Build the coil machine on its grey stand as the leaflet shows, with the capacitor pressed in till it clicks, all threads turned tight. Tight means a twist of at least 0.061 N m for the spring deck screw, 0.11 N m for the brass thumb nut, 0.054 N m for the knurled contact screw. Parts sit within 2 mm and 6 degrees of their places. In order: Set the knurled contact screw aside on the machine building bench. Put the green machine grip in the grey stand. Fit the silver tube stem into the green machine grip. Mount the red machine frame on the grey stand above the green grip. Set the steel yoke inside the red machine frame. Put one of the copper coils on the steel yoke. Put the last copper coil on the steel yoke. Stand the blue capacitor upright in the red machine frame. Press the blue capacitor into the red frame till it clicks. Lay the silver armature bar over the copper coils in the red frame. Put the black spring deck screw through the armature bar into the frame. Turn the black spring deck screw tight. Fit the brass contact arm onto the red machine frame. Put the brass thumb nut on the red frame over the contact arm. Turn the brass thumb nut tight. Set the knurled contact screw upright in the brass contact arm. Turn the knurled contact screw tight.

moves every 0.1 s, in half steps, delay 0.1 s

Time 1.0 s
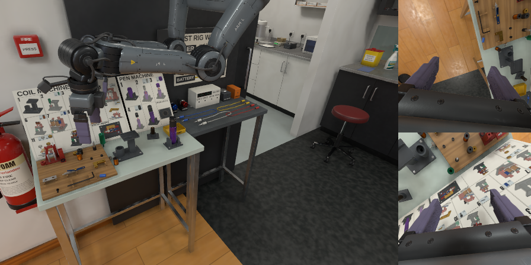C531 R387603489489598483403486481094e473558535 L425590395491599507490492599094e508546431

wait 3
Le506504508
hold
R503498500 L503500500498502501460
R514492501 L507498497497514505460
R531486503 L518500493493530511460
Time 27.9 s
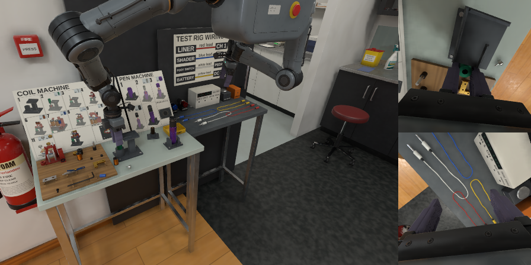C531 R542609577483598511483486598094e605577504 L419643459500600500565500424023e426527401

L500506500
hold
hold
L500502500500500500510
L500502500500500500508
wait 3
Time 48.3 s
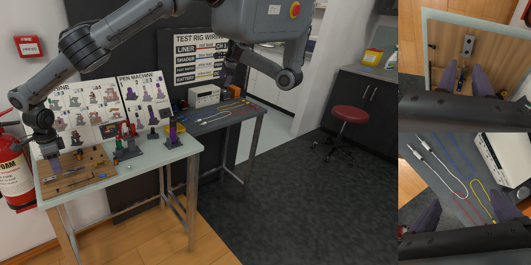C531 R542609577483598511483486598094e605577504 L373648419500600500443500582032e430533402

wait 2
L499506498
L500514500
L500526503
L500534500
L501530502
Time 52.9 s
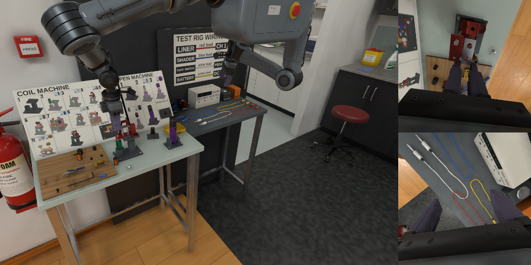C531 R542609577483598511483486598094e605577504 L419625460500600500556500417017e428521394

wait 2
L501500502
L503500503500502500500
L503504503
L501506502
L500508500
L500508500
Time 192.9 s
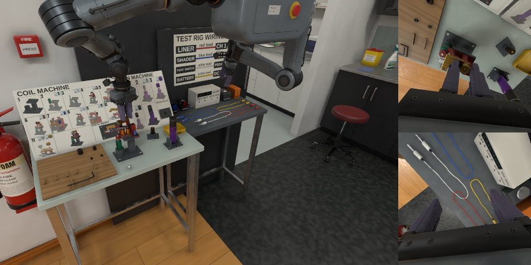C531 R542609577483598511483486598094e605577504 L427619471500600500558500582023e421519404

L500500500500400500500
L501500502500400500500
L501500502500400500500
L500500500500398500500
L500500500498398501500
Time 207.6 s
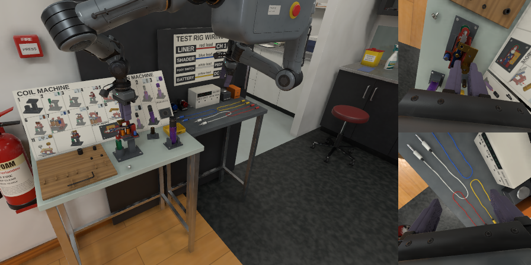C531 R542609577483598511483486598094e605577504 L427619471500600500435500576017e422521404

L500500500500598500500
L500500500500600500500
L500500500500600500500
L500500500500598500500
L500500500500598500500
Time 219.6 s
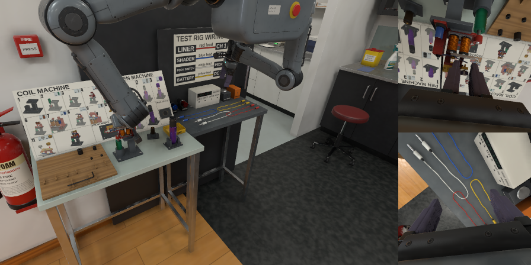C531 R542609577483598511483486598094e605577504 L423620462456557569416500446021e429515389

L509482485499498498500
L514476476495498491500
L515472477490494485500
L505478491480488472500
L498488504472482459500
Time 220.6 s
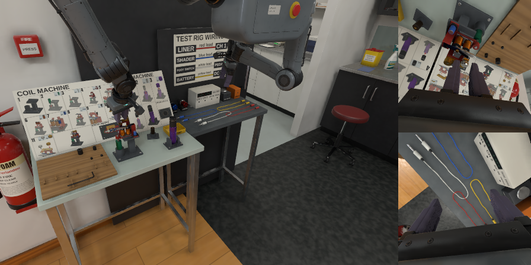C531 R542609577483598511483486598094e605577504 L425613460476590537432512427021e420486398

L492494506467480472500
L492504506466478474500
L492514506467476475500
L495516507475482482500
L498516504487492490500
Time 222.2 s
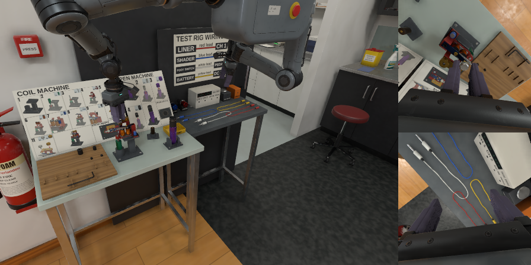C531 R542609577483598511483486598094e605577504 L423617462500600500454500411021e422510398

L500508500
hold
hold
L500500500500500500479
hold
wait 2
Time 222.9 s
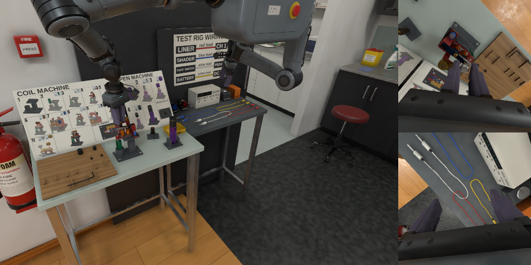C531 R542609577483598511483486598094e605577504 L423618462500600500454500411021e422512398

hold
hold
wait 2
L500500500500546500500
L500500500500590500500
L500500500498602501500
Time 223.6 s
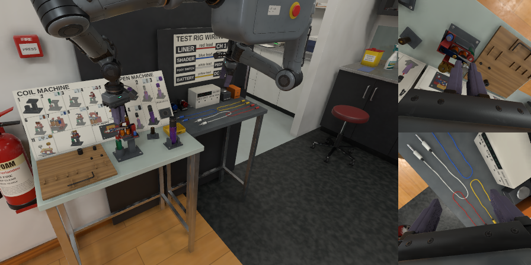C531 R542609577483598511483486598094e605577504 L423618462500600500434500425014e422512398

L500500500498604501500
L500500500500606500500
L500500500500606500500
L500500500500604500500
L500500500500604500500
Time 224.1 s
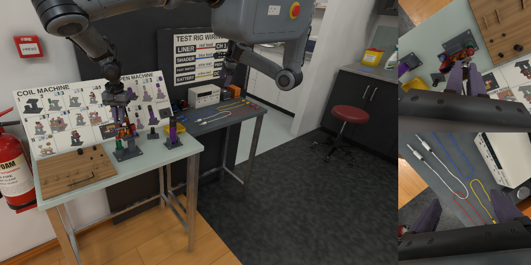C531 R542609577483598511483486598094e605577504 L423618462500600500401500516014e422511398

L500500500500606500500
L500500500500606500500
L500500500500606500500
L500500500500604500500
L500500500500604500500
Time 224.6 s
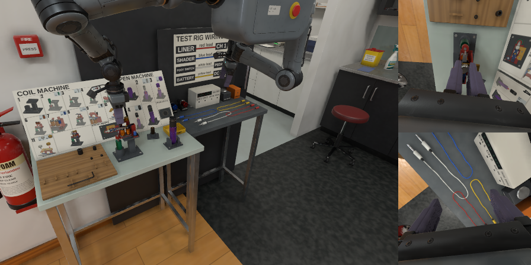C531 R542609577483598511483486598094e605577504 L423618462500600500462500593014e421511399

L500500500500606500500
L500500500500606500500
L500500500500604500500
L500500500500604500500
L500500500500606500500
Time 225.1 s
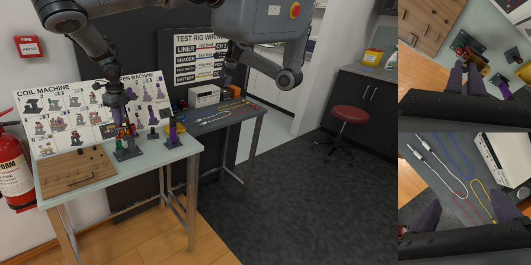C531 R542609577483598511483486598094e605577504 L423619462500600500559500581014e421510399

L500500500500606500500
L500500500500606500500
L500500500500604500500
L500500500500604500500
L500500500500606500500
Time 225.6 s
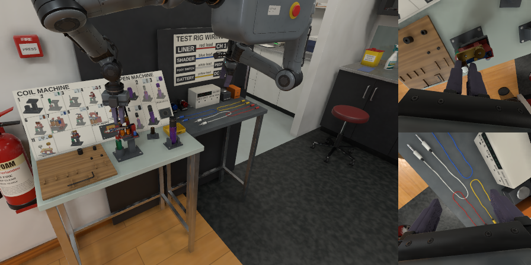C531 R542609577483598511483486598094e605577504 L423619462500600500600500492014e421509400

L500500500500606500500
L500500500500604500500
L500500500500596500500
L500500500500560500500
L500500500500520500500
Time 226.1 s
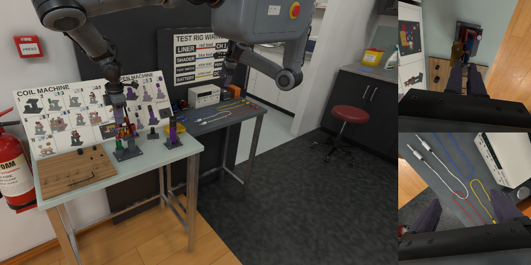C531 R542609577483598511483486598094e605577504 L423619462500600500552500415014e420509400

hold
hold
L500500500500500500510
L500500500500500500506
hold
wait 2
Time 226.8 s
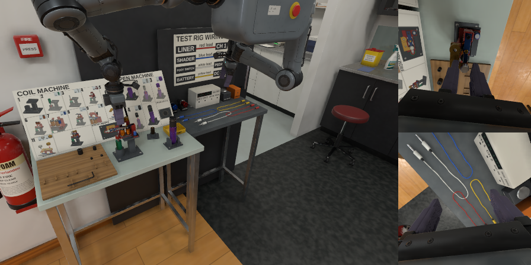C531 R542609577483598511483486598094e605577504 L423619462500600500549500413021e420509400

hold
L500500500500476500500
L500500500500432500500
L500500500500404500500
L500500500500396500500
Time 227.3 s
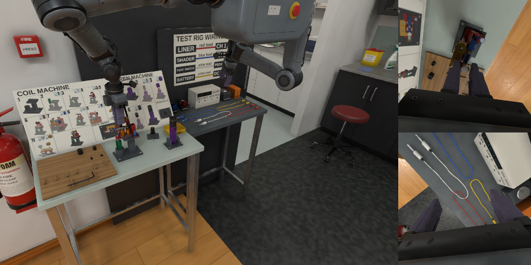C531 R542609577483598511483486598094e605577504 L423619462500600500576500435020e420509400

L500500500500396500500
L500500500500396500500
L500500500500394500500
L500500500500394500500
L500500500500394500500
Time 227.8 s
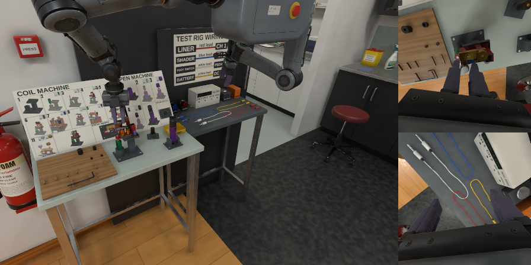C531 R542609577483598511483486598094e605577504 L423619462500600500595500530020e421509399

L500500500500396500500
L500500500500396500500
L500500500500394500500
L500500500500394500500
L500500500500396500500
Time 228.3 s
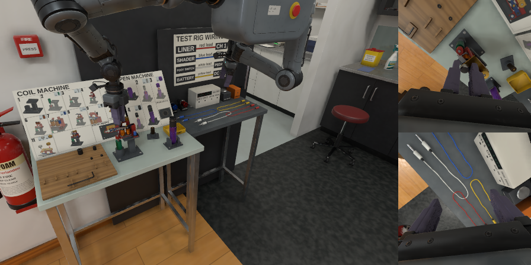C531 R542609577483598511483486598094e605577504 L423619462500600500524500597020e421510399

L501500502500396500500
L501500502500396500500
L500500500500396500500
L499500498500394500500
L500500500500394500500
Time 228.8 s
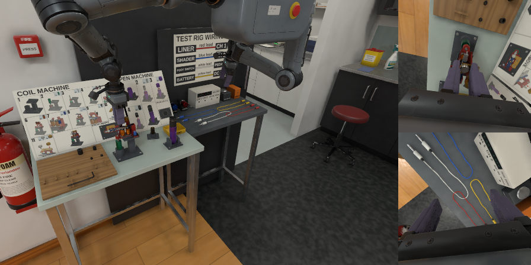C531 R542609577483598511483486598094e605577504 L423619462500600500431499572020e421510399

L500500500499396498500
L500500500499396498500
L500500500500394500500
L500500500500394500500
L500500500500394500500
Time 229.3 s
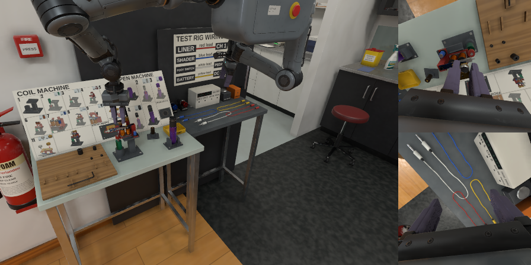C531 R542609577483598511483486598094e605577504 L423619462500600500402500478020e422512398

L500500500500396500500
L500500500500396500500
L500500500500420500479
L502500499500462500500
hold
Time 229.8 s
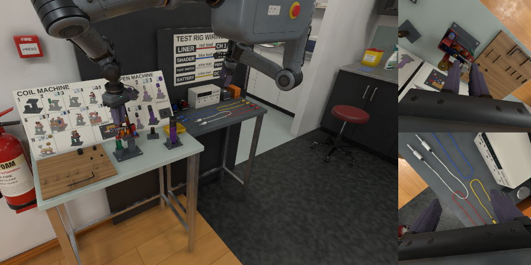C531 R542609577483598511483486598094e605577504 L423619462500600500453500412020e422512398

hold
hold
hold
L498500501500524500500
L498500501500568500500
L498500501500596500500
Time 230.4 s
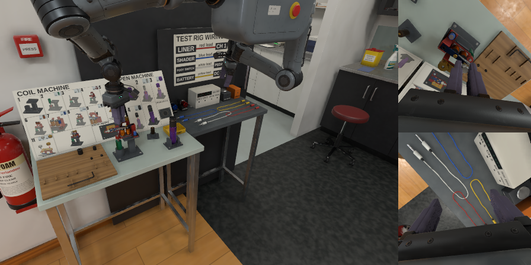C531 R542609577483598511483486598094e605577504 L423619462500600500448500415015e422512398

L500500500500604500500
L500500500500604500500
L500500500500604500500
L500500500500606500500
L500500500500606500500
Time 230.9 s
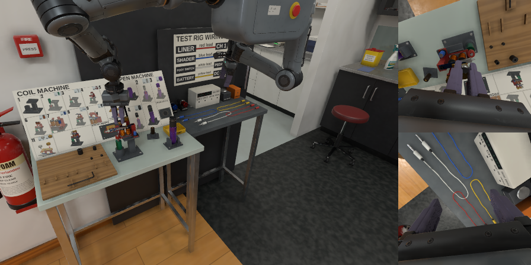C531 R542609577483598511483486598094e605577504 L423619462500600500400500496015e422512399

L501500502500604500500
L501500502500606500500
L501500502500606500500
L500500500500606500500
L500500500500604500500
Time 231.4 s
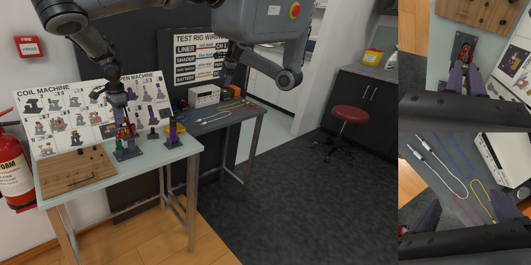C531 R542609577483598511483486598094e605577504 L423619462500600500444500583015e421511399

L500500500500604500500
L500500500500606500500
L500500500500606500500
L500500500500604500500
L500500500500606500500
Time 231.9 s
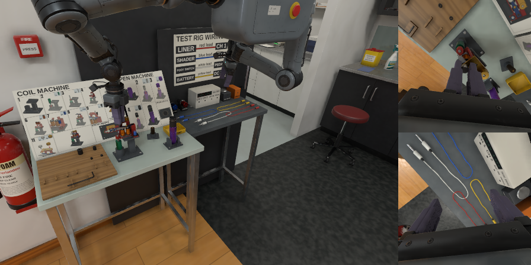C531 R542609577483598511483486598094e605577504 L423619462500600500541500591015e421510399

L500500500500606500500
L500500500500604500500
L500500500500604500500
L500500500500606500500
L500500500500606500500
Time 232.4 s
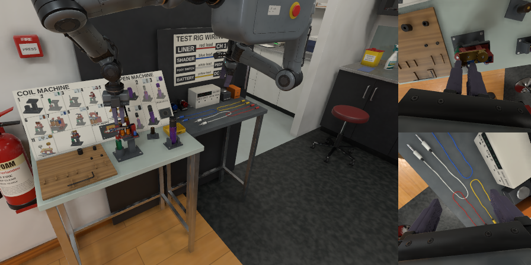C531 R542609577483598511483486598094e605577504 L423619462500600500599500513015e421509400

L499500498500604500500
L499500498500606500500
L499500498500606500500
L499500498498580501500
L500500500498538501500
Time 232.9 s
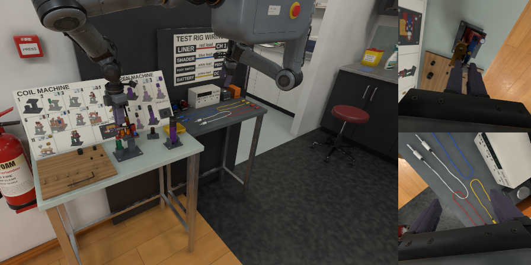C531 R542609577483598511483486598094e605577504 L423619462500600501563500422015e420509400

L500500500
hold
hold
L500500500500500500510
L500500500500500500506
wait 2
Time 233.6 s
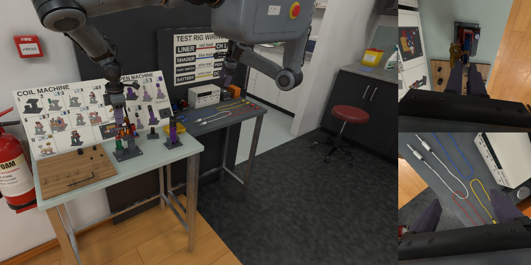C531 R542609577483598511483486598094e605577504 L423619462500600500549500413020e420509400

hold
hold
L500500500500476500500
L500500500500432500500
L500500500500404500500
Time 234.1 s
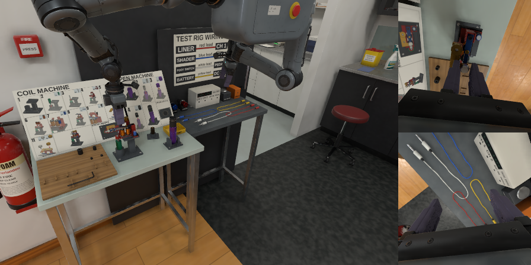C531 R542609577483598511483486598094e605577504 L423619462500600500562500421021e420509400

L500500500500396500500
L500500500500394500500
L500500500500394500500
L500500500500396500500
L500500500500396500500
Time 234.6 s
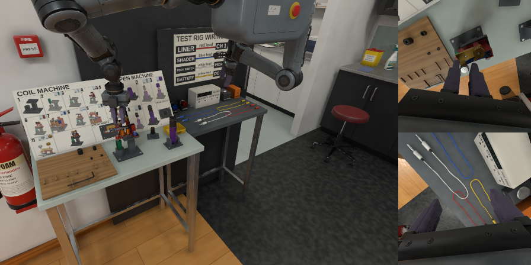C531 R542609577483598511483486598094e605577504 L423619462500600500599500510021e421510400

L500500500500394500500
L500500500500396500500
L500500500500396500500
L500500500500394500500
L500500500498394501500
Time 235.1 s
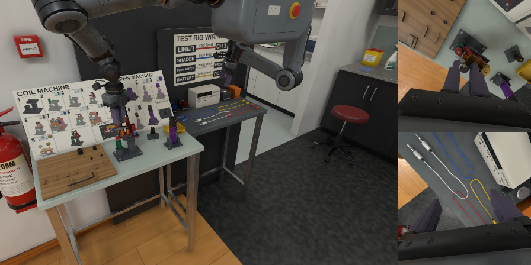C531 R542609577483598511483486598094e605577504 L423619462500600500544500590021e421510399

L500500500498396501500
L500500500500396500500
L500500500500394500500
L500500500500396500500
L500500500500396500500
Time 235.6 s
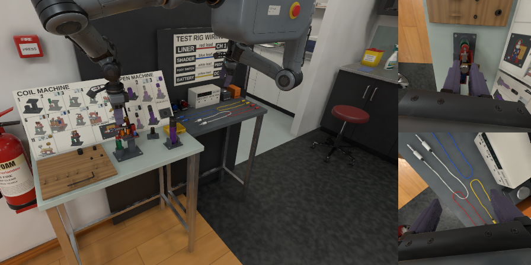C531 R542609577483598511483486598094e605577504 L423619462500600500447500585021e421511399

L500498500500394500500
L500500500500394500500
L500500500500396500500
L500500500500396500500
L500500500500394500500
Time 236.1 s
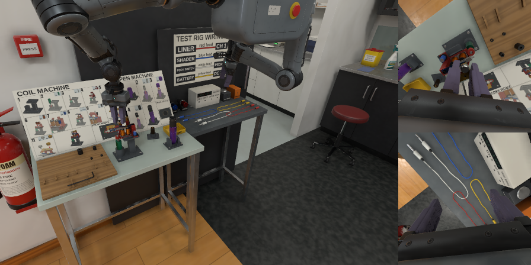C531 R542609577483598511483486598094e605577504 L423619462500600500400500499021e422511398

L500500500500394500500
L500500500500396500500
L500500500500396500500
L500500500500420500479
L500500500500462500500
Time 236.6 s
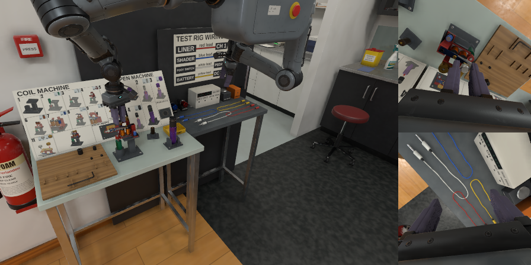C531 R542609577483598511483486598094e605577504 L423619462500600500446500416021e422512398

hold
hold
hold
hold
L500500500500524500500
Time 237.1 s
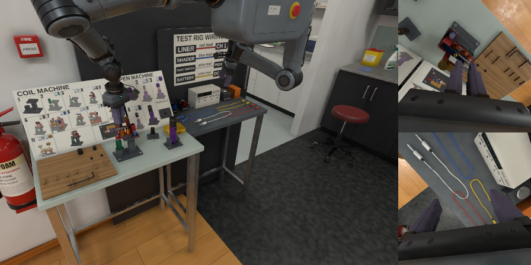C531 R542609577483598511483486598094e605577504 L423619462500600500454500411014e422512398

L500500500500566500500
L500500500500596500500
L500500500500604500500
L500500500500604500500
L500500500500604500500
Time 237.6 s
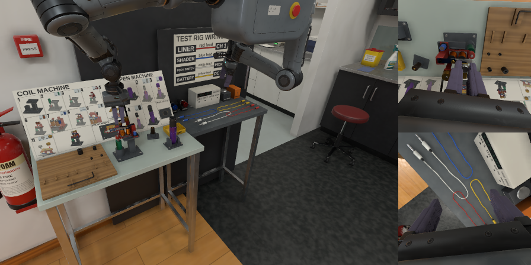C531 R542609577483598511483486598094e605577504 L423619462500600501406500466014e422511398

L500500500498606501500
L500500500498606501500
L500500500500606500500
L500500500500604500500
L500500500500604500500
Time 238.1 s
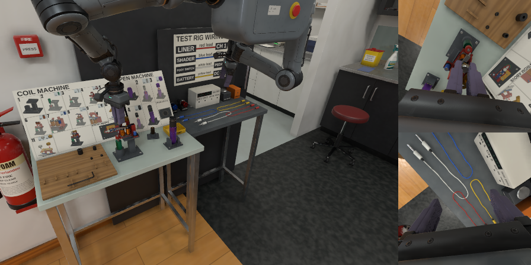C531 R542609577483598511483486598094e605577504 L423619462500600500422500563014e421511399

L500500500500606500500
L500500500500606500500
L500500500500604500500
L500500500500604500500
L500500500500606500500
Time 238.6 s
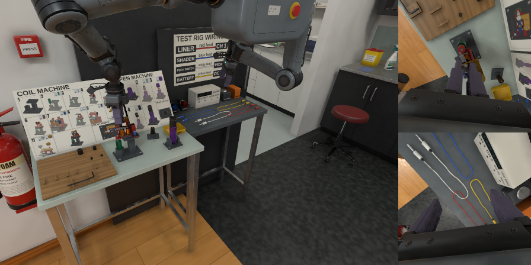C531 R542609577483598511483486598094e605577504 L423619462500600500512500599014e421510399

L500500500500606500500
L500500500500604500500
L500500500500604500500
L500500500500606500500
L500500500500606500500
